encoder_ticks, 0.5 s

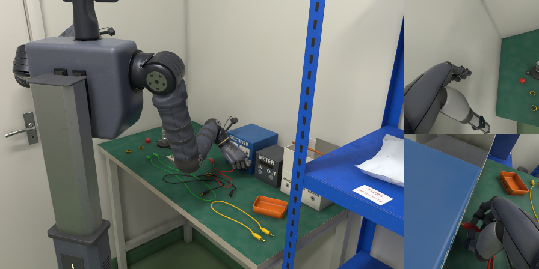R joints 12 7 -2 81 -34 -100 129, 476 -396 29, 29 -21 -93, -59 -81 0, 0, tips 17 36 106, 19 57 107, 7 45 63, -10 43 56, -22 42 51. L joints 60 45 -35 111 50 -101 40, 560 252 404, 0 0 -100, -100 0 0, 96, tips 15 12 123, 21 -106 124, 4 -106 125, -13 -107 122, -28 -104 102. Torso joints 872. Base. Camera -917 -641 785, 88 27 -39, 29 -96 0
2188,2127,2029,2973,1658,911,3510,0,17,36,106,19,57,107,7,45,63,-10,43,56,-22,42,51,2726,2562,1655,3311,2621,904,2499,96,15,12,123,21,-106,124,4,-106,125,-13,-107,122,-28,-104,102,872,0,0,2048

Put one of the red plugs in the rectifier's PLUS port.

2274,2113,2062,2851,1640,893,3577,0,21,57,93,23,38,93,7,45,62,-10,43,55,-21,41,52,2730,2555,1650,3304,2617,903,2499,96,15,12,123,21,-106,124,4,-106,125,-13,-107,122,-28,-104,102,872,0,0,2048
